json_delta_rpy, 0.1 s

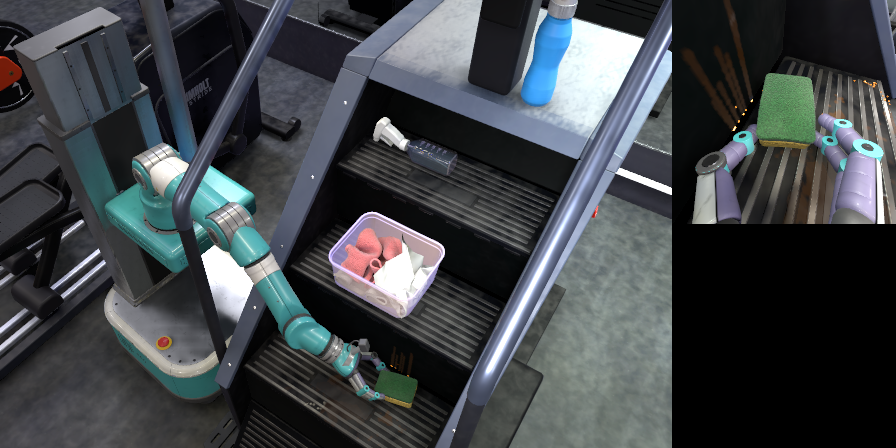R 745 12 21, 80 30 -52, 42 -90 13, 52, tips 0 -30 122, 10 41 123, -10 31 123. Camera 1078 -529 1252, -43 51 -74, 76 65 0

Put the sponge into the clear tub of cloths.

{"arm": {"position": {"x": -1.2, "y": 0.7, "z": -0.1}, "grip": 0.46}}
